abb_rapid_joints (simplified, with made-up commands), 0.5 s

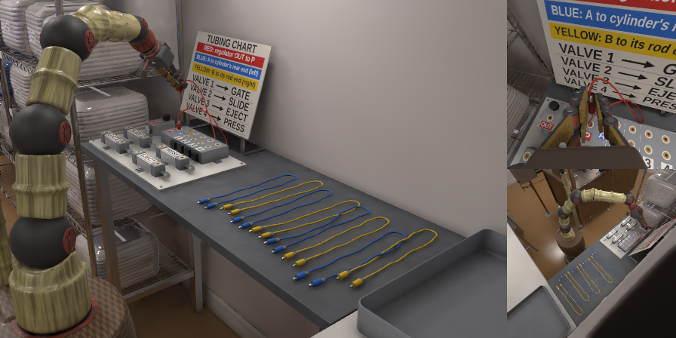R joints -46 14 21 65 -27 42 40, 654 527 215, 66 24 -72, 35 -94 0, 12. Torso joints 42. Camera -170 -1027 635, 54 75 -39, 81 -59 0
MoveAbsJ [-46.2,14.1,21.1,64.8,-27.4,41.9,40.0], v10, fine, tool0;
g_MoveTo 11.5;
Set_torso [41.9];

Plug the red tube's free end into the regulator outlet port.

MoveAbsJ [-56.7,21.1,26.8,57.1,-53.3,42.4,71.9], v300, fine, tool0;
g_MoveTo 6.7;
